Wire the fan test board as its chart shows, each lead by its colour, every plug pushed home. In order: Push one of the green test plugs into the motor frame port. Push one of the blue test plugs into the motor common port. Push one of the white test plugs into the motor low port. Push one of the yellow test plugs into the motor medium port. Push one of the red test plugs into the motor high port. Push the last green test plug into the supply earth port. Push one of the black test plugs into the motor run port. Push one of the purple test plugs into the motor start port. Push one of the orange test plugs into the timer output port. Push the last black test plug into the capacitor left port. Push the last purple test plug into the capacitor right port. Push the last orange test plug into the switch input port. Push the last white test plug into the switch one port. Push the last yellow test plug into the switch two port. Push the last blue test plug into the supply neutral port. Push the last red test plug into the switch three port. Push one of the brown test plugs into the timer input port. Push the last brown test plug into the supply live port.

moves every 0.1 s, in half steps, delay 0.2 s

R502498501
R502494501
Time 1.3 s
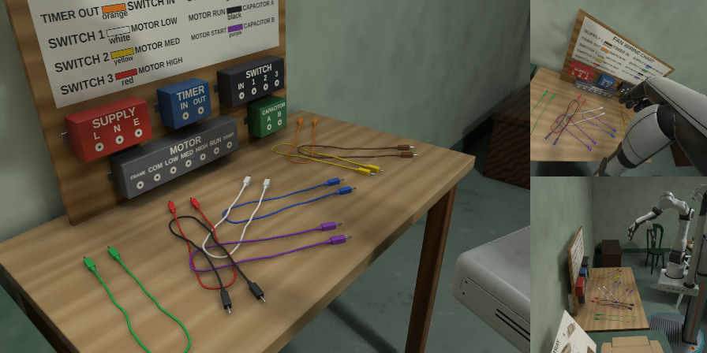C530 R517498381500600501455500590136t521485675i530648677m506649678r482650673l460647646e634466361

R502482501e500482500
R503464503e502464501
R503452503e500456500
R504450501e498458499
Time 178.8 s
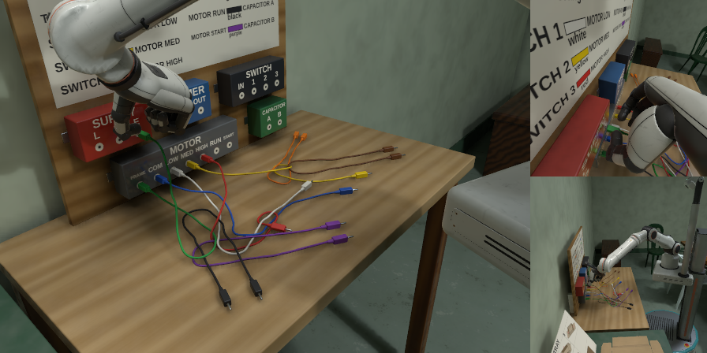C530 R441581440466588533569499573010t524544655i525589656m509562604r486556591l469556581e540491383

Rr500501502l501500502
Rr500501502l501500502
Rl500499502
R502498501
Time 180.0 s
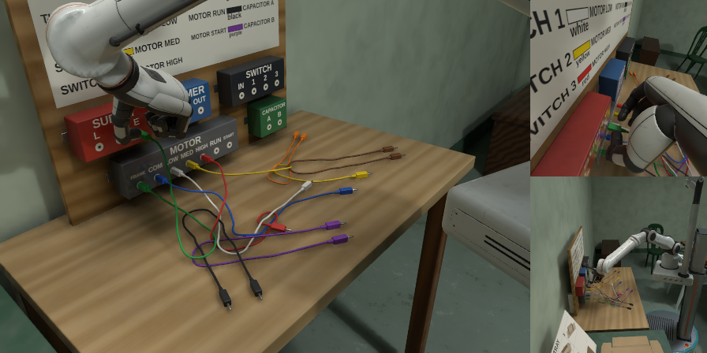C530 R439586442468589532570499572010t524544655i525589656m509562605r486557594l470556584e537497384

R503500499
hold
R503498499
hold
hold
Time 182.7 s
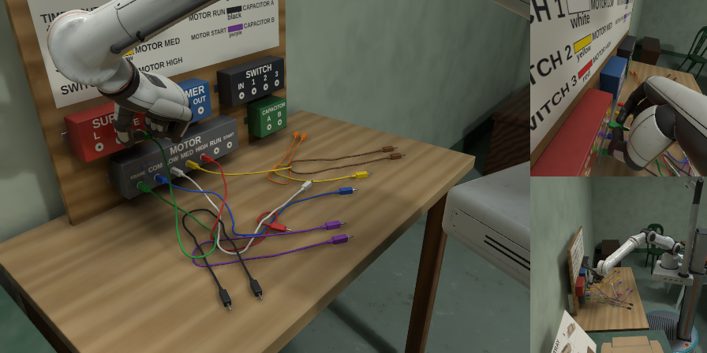C530 R439587442468589532569499572000t525552654i526579656m509563590r486559581l469559573e537497385

R493496502r499502499
R492496504
R492496504
R492496506
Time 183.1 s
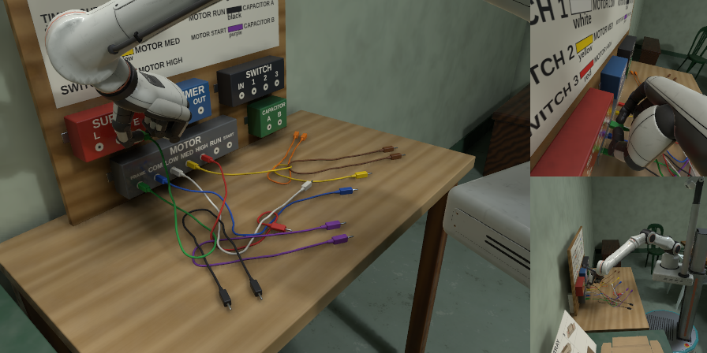C530 R438587442468589532570499572000t524552654i526580656m509564589r485561579l469559572e536499385

R490496505
R489496507
R489496507
R489496507
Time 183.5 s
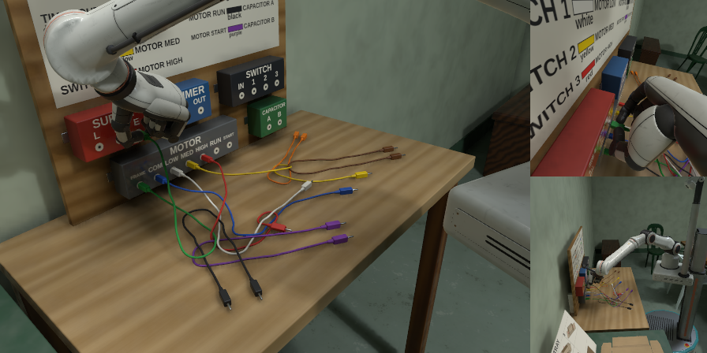C530 R437587443468589532570499572000t522553653i526580657m509564589r485561579l469559572e536500385

R489496509
R489496509
hold
R492496506
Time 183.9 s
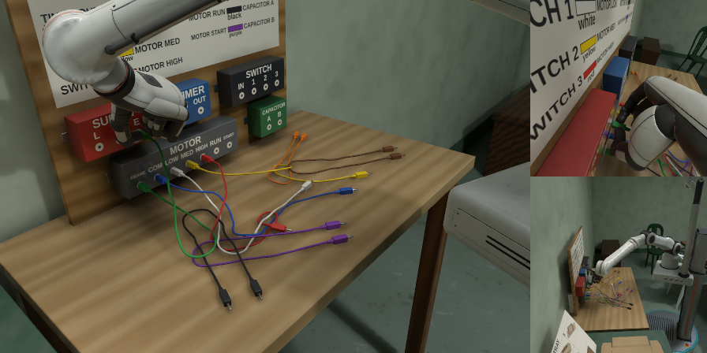C530 R437587443468589533570499572000t521553653i526581657m509564589r485561579l469559572e535501385

hold
R495496502
hold
R497496501t503509496i502489495
R503496503t500500501i500499500
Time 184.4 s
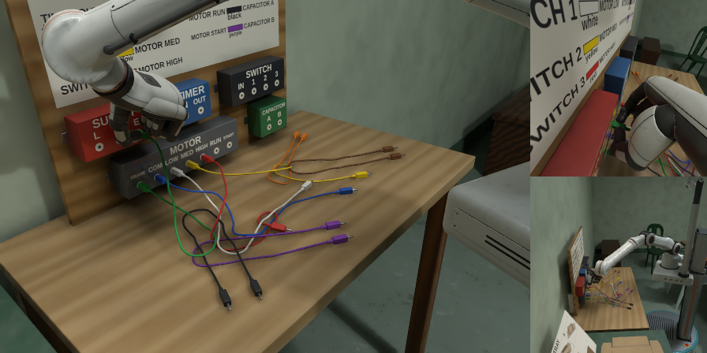C530 R436587444468589533570499572000t521553653i526581657m509564589r485561579l469559572e535501385

R506496502t500499500i500501500
Rt500498500i500502500
Rt501498499i500502499
Rt501497500i500502500
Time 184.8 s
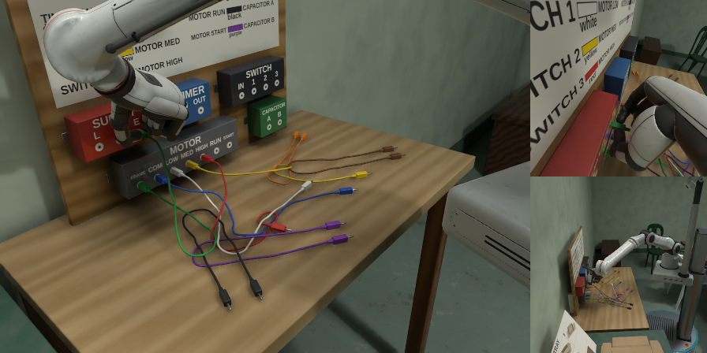C530 R436587444467589532569499572001t521551653i526583657m509564589r485561579l469559572e536500385

Rt501493501i499506500m500499506r500498505l501498505
Rt502494501m500499508l500498504
R505494498t502497501m499500508r501496506l501498508
R508488496m499500508r500498507l501499504
